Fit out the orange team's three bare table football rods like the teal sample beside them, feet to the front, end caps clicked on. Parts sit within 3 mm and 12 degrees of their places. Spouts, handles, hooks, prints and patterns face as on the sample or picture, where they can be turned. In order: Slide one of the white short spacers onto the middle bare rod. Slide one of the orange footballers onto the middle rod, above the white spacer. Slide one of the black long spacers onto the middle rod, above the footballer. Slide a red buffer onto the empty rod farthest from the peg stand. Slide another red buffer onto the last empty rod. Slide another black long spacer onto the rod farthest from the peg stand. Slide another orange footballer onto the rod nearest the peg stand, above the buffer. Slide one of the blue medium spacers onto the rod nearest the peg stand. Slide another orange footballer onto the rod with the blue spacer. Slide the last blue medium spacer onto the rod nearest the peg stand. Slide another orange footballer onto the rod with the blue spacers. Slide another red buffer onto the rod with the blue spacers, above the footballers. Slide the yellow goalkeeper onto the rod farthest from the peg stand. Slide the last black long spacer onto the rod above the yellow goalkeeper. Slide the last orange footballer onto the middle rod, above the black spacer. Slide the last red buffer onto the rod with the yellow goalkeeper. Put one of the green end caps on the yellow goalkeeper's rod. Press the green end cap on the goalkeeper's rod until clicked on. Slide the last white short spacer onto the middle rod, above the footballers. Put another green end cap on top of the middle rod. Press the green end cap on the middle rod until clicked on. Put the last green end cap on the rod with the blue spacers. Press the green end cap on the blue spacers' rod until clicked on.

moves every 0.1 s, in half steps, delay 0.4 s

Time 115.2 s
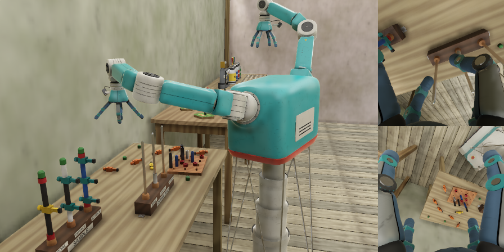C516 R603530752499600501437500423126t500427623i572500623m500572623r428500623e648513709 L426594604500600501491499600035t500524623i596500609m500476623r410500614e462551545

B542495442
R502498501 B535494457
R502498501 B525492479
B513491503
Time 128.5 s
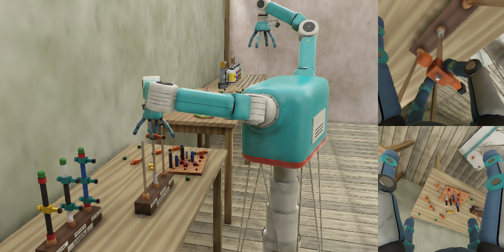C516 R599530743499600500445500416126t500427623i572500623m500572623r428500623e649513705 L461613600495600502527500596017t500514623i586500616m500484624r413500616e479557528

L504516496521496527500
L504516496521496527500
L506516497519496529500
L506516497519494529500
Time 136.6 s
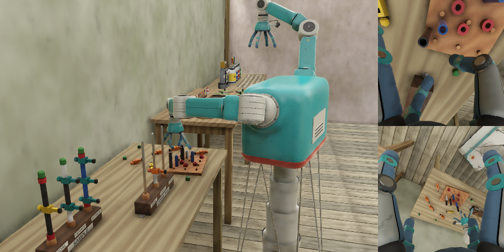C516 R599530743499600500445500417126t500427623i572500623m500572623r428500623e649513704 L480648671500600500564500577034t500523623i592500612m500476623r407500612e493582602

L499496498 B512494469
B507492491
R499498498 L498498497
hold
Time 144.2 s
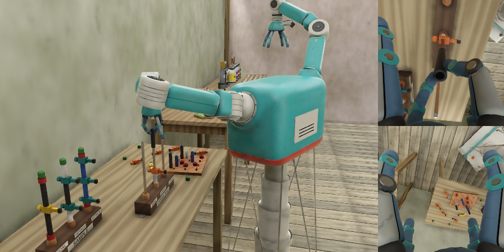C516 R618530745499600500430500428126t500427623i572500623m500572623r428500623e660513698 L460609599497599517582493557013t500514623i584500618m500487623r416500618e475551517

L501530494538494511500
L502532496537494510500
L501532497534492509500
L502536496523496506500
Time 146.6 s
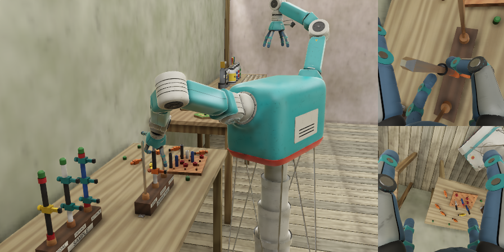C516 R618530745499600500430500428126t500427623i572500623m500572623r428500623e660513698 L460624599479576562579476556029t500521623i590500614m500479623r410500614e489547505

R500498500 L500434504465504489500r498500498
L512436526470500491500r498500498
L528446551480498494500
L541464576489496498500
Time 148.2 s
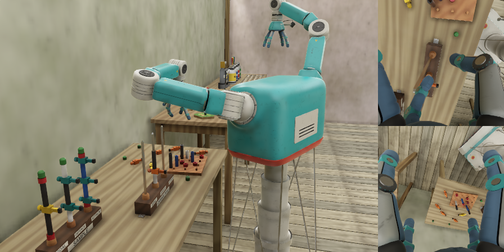C516 R618530745499600500430500428126t500427623i572500623m500572623r428500623e659513698 L486601647495599513576495565036t500524623i596500609m500475623r409500613e460554576

L528590551493496497500
L528588551495496496500
L528588551496496498500
L528588551496496498500
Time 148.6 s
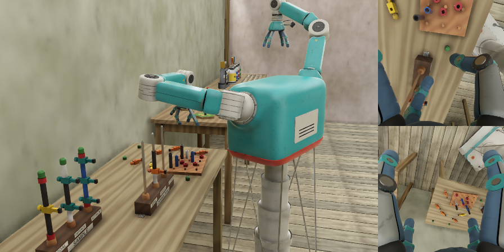C516 R618530745499600500430500428126t500427623i572500623m500572623r428500623e659513698 L494618661496600508573497568036t500524623i596500609m500475623r404500609e463563593

L530588550493494497500
L526578545
L521562536497496499500
L512538523
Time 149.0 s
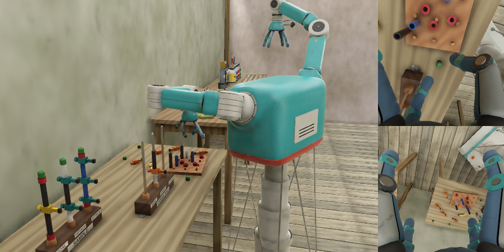C516 R618530745499600500430500428126t500427623i572500623m500572623r428500623e659513698 L499638672498600504571499570036t500524623i596500609m500475623r404500609e470575606

L505514508
hold
hold
L499508498499500498500
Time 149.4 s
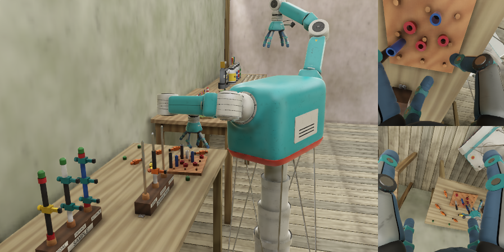C516 R618530745499600500430500428126t500427623i572500623m500572623r428500623e659513698 L504654681500600500569500573036t500524623i596500609m500475623r404500609e478584615

L499524498
L502546499
L502564499
L502576499
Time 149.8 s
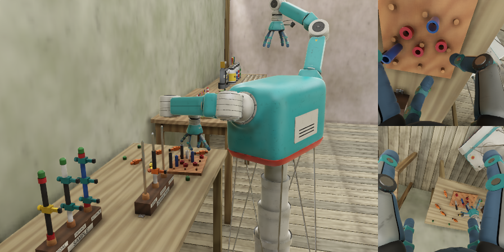C516 R618530745499600500430500428126t500427623i572500623m500572623r428500623e659513698 L505655681500600500568500573036t500524623i596500609m500475623r404500609e478585615

L500572500
L500554500
L501532497
L502512499
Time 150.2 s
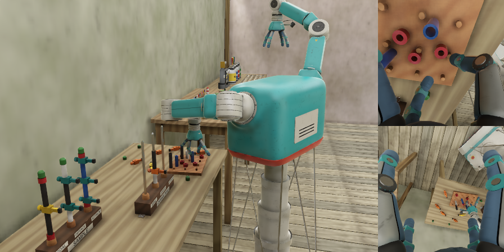C516 R618530745499600500430500428126t500427623i572500623m500572623r428500623e659513698 L504666681500600499568500573036t500524623i596500609m500475623r404500609e481593616

hold
hold
hold
Lt500495500m500506500
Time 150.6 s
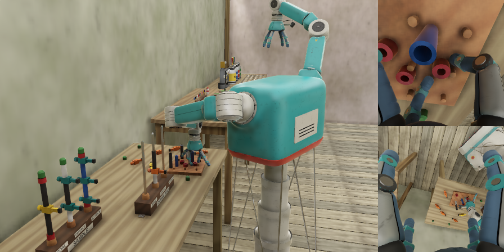C516 R618530745499600500430500428126t500427623i572500623m500572623r428500623e659513698 L505677681500600500568500573036t500524623i596500609m500475623r404500609e484598617

hold
Lt500495500m500506500
Lt500495500m500506499
Lt500495500m500506500
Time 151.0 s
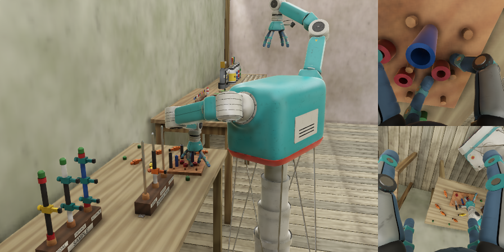C516 R618530745499600500430500428126t500427623i572500623m500572623r428500623e659513698 L504677681500600500568500573035t500524623i596500609m500476623r404500609e484598617

Lt500495500m500506500
Lt500498499m500505498
Lt500494496i497500503m500510494r501500501
Lt500491494i495500504m500514491r505500504
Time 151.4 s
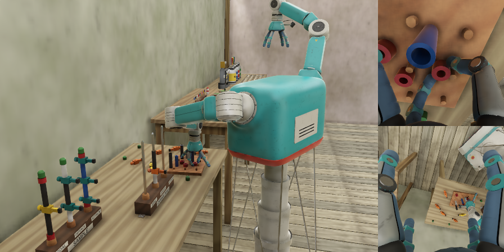C516 R618530745499600500430500428126t500427623i572500623m500572623r428500623e659513698 L504677682500600500568500573022t500518623i596500609m500482623r404500609e484598617

Li495500504m500513493r507500506
L502484499t500490496i495500504
L502456499i495500504r505500504
L497426495500498500500i494500504r505500503
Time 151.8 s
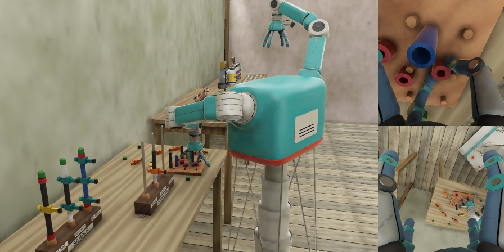C516 R618530745499600500430500428126t500427623i572500623m500572623r428500623e659513698 L504677682500600500568500573019t500517623i595500610m500485623r405500610e484598617

L494404487500496500500
L490394473500492500500i494500504r503500502
L482396457500486500500i494500503r505500503
L475408442500480500500
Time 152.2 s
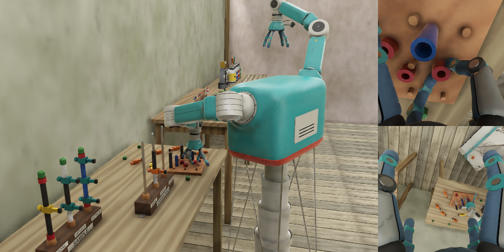C516 R618530745499600500430500428126t500427623i572500623m500572623r428500623e659513698 L504671681500600500568500573018t500516623i589500615m500485623r412500615e481593616

L467416431499476498500i495500502
L465424423499474498500i495500502r502500501
L464428421500474500500
L464430421498474501500r502500501
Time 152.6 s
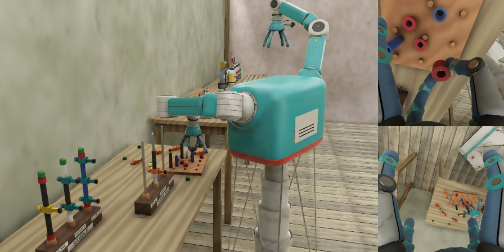C516 R618530745499600500430500428126t500427623i572500623m500572623r428500623e659513698 L501650674500600500562500578018t500516623i581500619m500485623r417500619e471580607

L464430421497472499500
L464428421499472498500
L464428421500472500500
L465428420500474500500e491452408
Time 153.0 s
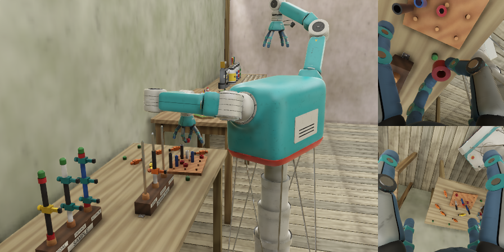C516 R618530745499600500430500428126t500427623i572500623m500572623r428500623e659513698 L493634658500600500546499589018t500516623i576500621m500485623r420500620e462570590

L465430420499474498500e498454408
L463430419497472499500e504458407
L461432418498472501500
L460440416500472500500
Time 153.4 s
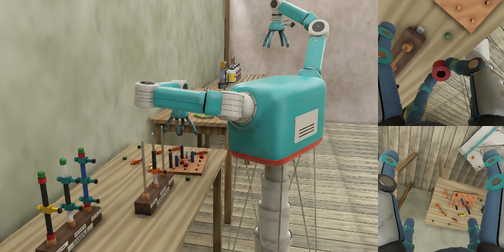C516 R618530745499600500430500428126t500427623i572500623m500572623r428500623e659513698 L485619641500600500527500596018t500516623i576500621m500485623r421500621e458561571

L459448410500472500500
L458462406498472501500
L453474402497472499500
L452484400499472498500
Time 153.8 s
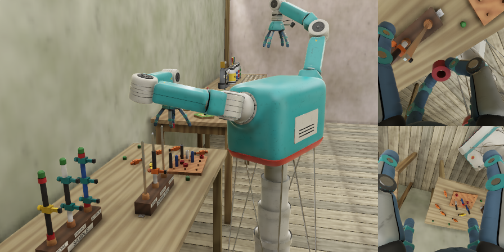C516 R618530745499600500430500428126t500427623i572500623m500572623r428500623e659513698 L477605624501600500507500600018t500516623i576500621m500485623r421500621e460553550

L454492399500472500500
L454496399500474500500
L452498400500474500500
L456498409498476501500
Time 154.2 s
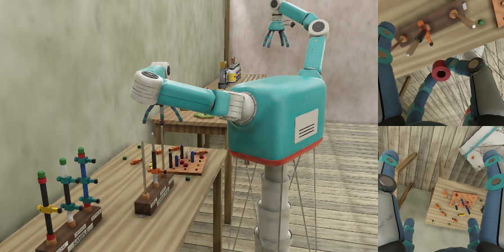C516 R618530745499600500430500428126t500427623i572500623m500572623r428500623e659513698 L467598604501600500486500599018t500516623i576500621m500485623r421500621e468550528

L467498426498480501500
L479498452500488500500
L489498476500494500500t500490495m500512495r502500501
hold
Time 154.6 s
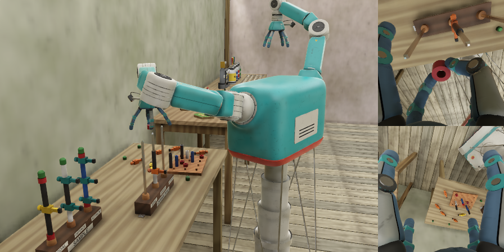C516 R618530745499600500430500428126t500427623i572500623m500572623r428500623e659513698 L457598583501600501466499594018t500516623i576500621m500485623r421500621e481548512

L499498498
hold
hold
L501520502498500501500t500492496m500512494
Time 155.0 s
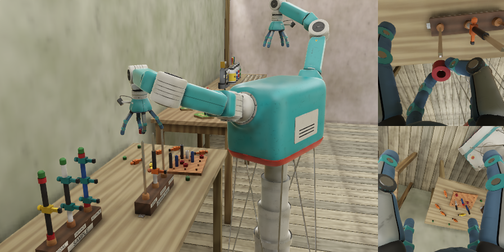C516 R618530745499600500430500428126t500427623i572500623m500572623r428500623e659513698 L453598574501600501459499591019t500516623i576500621m500484623r422500621e485548508

L501542502t500493497m500511495
L501546502498500501500t500494497m500509496
L503538501i501500500
L502536499t500495497i502500500m500508496r499500499
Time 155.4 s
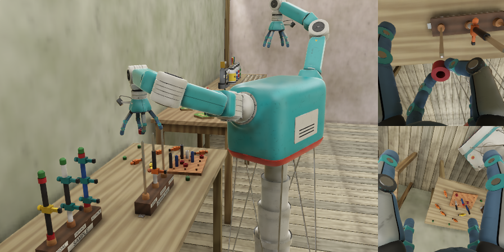C516 R618530745499600500430500428126t500427623i572500623m500572623r428500623e659513698 L453598574501600501459500591019t500516623i576500621m500484623r423500621e484548508

L502536499498500501500i502500499m500508497
L501528502489500509500t500495498i502500499m500507497r498500499
L504518502483500518500i503500499r497500499
L504512502479500523500i503500499r497500499
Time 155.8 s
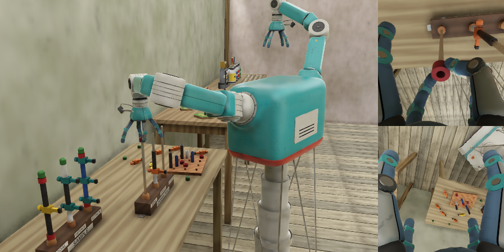C516 R618530745499600500430500428126t500427623i572500623m500572623r428500623e659513698 L453608574500600500459500591019t500516623i576500621m500484623r423500621e484548509

L504512502477502524500i502500499r498500499
L504514502477504524500i501500499r498500498
L503514501477504524500r498500498
L503514501477504524500t500495498i501500499r499500499e469510534
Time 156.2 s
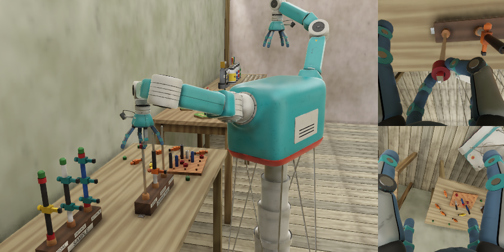C516 R618530745499600500430500428126t500427623i572500623m500572623r428500623e659513698 L453614574492599491459505591019t500516623i580500620m500484623r420500620e480550512

L504516502477504524500
L504516502477504524500
L504516500477504524500
L504516500477506524500
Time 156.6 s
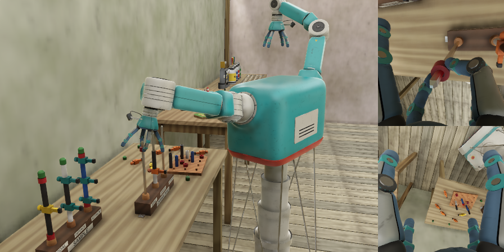C516 R618530745499600500430500428126t500427623i572500623m500572623r428500623e659513698 L453617574474593475459513590019t500516623i581500619m500484623r418500618e474553518

L503520501480506520500
L503544501487504513500
L502570499
L501582497
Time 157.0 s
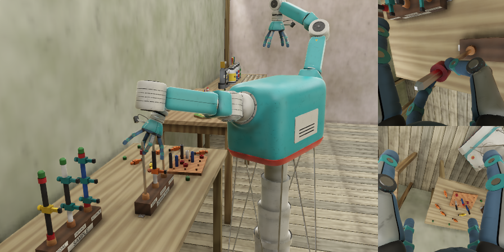C516 R618530745499600500430500428126t500427623i572500623m500572623r428500623e660513698 L453621574457581461459520589019t500516623i582500619m500484623r418500618e467557527

L502584499
L502584499e487544525
L502584499
L502582499
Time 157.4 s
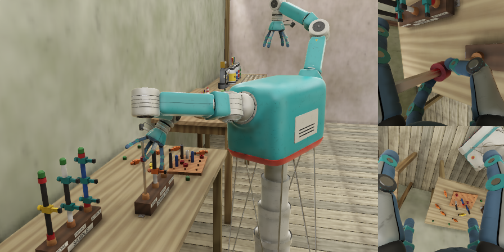C516 R618530745499600500430500428126t500427623i572500623m500572623r428500623e660513698 L453632574449574456460524588019t500516623i582500619m500483624r418500618e463566533

L502580499
L501562497
L501540497
L502518499
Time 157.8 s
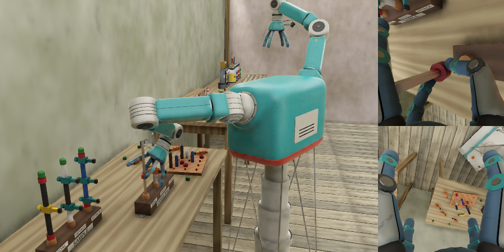C516 R618530745499600500430500428126t500427623i572500623m500572623r428500623e659513698 L453650575449574456459524588019t500516623i582500619m500483624r418500618e460576538

L502504499
hold
hold
Lt500498499m500504498
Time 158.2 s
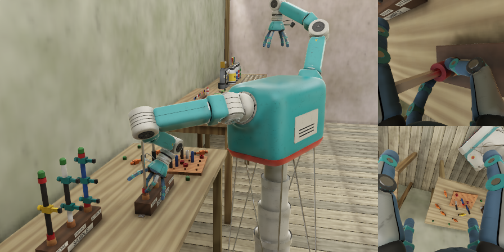C516 R618530745499600500430500428126t500427623i572500623m500572623r428500623e659513698 L453662574449574456459524588019t500516623i582500619m500483623r418500618e460583541

L502500499t500499500m500500501
L502498499t500501500m500498500
L502490499t500503500m500497500
L499468498t500504499m500496499
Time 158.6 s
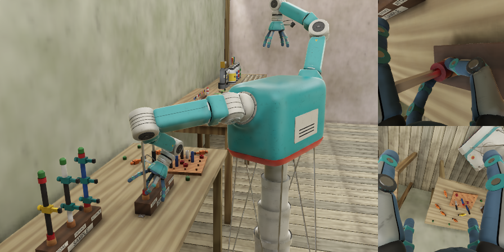C516 R618530745499600500430500428126t500427623i572500623m500572623r428500623e659513698 L453663575449574456460524588019t500516623i582500619m500483624r418500618e460583540

L500444500t500507500i504500498m500493500r496500498
L500418500i509500495m500494500r491500495
L500400500i511500493r490500493
L499390498i509500493r492500494
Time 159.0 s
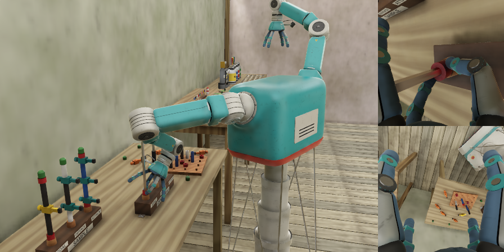C516 R618530745499600500430500428126t500427623i572500623m500572623r428500623e659513698 L454662574449574456460524588024t500519623i582500619m500481624r418500618e460581540

L499392498502500499500r494500495e516432473
L499390498506498494500i503500497
L500392500510496489500i502500498
L499400498517494482500i502500498
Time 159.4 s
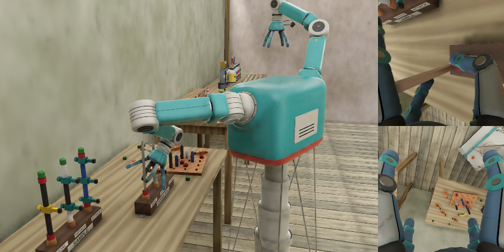C516 R618530745499600500430500428126t500427623i572500623m500572623r428500623e659513698 L454644574449575457460524588037t500525623i591500613m500475624r409500613e462570534

L499416498521494477500i502500498r499500499
L498430501524494475500i502500498
L501444513524496475500
L509452540523500476500
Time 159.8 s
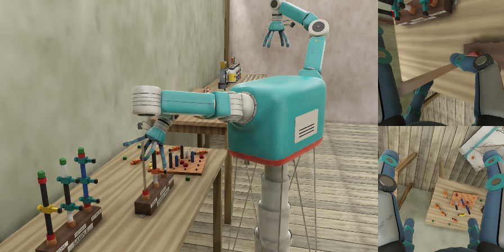C516 R618530745499600500430500428126t500427623i572500623m500572623r428500623e659513698 L453621575455580460460521589037t500525623i592500612m500475624r405500609e468556525

L519456566521504477500
L525468586514508484500i504500497
L528478596508510490500
L529486600506510494500e456502590
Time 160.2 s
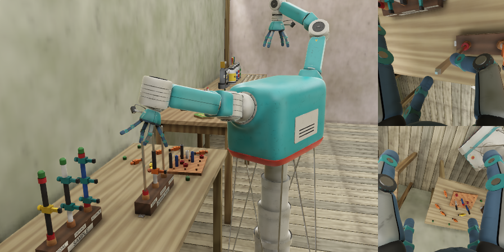C516 R618530745499600500430500428126t500427623i572500623m500572623r428500623e659513698 L454607577472593475460513591037t500525623i590500614m500475624r404500609e474551519

L530486602504510495500i503500497e462498596
L532486601504510495500i503500497
L531488599504510495500i503500497
L531488599504510495500
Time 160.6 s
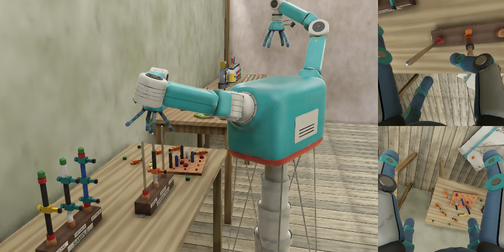C516 R618530745499600500430500428126t500427623i572500623m500572623r428500623e659513698 L460602596481597485467508594037t500525623i593500612m500475624r404500609e465551534

L531490599504512495500
L532498601504512495500
L531510599504512495500
L529528593506512494500
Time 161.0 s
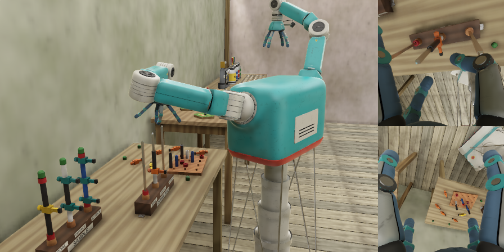C516 R618530745499600500430500428126t500427623i572500623m500572623r428500623e659513698 L466599618484598488474507596037t500525623i593500611m500475624r404500609e460552555

L526544588506512494500
L524560578504512495500
L522570571504512495500
L521576565503510493500
